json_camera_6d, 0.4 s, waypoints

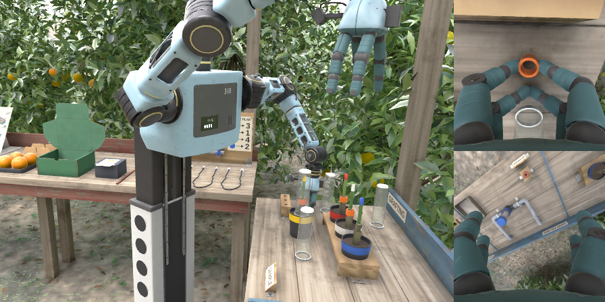R 220 -112 596, -3 97 25, 60 -19 78, 112, tips 19 -66 131, 19 66 131, -19 66 131, -19 -66 131. L 322 227 1436, -12 96 26, 11 -25 96, 18, tips 19 16 130, 19 -18 131, -19 -5 127, -19 6 126. Base. Camera 592, 3 -97 -25
{"right": {"position": [0.220, -0.112, 0.596], "rotation": [-0.798, -0.177, 0.576, 0.601, -0.185, 0.777], "gripper": 0.112, "thumb": [0.019, -0.066, 0.131], "index": [0.019, 0.066, 0.131], "middle": [-0.019, 0.066, 0.131], "ring": [-0.019, -0.066, 0.131]}, "left": {"position": [0.322, 0.227, 1.436], "rotation": [-0.987, -0.144, 0.076, 0.111, -0.250, 0.962], "gripper": 0.018, "thumb": [0.019, 0.016, 0.130], "index": [0.019, -0.018, 0.131], "middle": [-0.019, -0.005, 0.127], "ring": [-0.019, 0.006, 0.126]}, "base": [0.000, 0.000, 0.000]}

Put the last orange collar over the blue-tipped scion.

{"right": {"position": [0.220, -0.112, 0.596], "rotation": [-0.798, -0.177, 0.575, 0.601, -0.185, 0.777], "gripper": 0.112, "thumb": [0.019, -0.066, 0.131], "index": [0.019, 0.066, 0.131], "middle": [-0.019, 0.066, 0.131], "ring": [-0.019, -0.066, 0.131]}, "left": {"position": [0.326, 0.176, 1.410], "rotation": [-0.987, -0.144, 0.076, 0.111, -0.250, 0.962], "gripper": 0.004, "thumb": [0.019, 0.000, 0.123], "index": [0.019, 0.009, 0.118], "middle": [-0.019, 0.007, 0.119], "ring": [-0.019, -0.007, 0.119]}, "base": [0.000, 0.000, 0.000]}
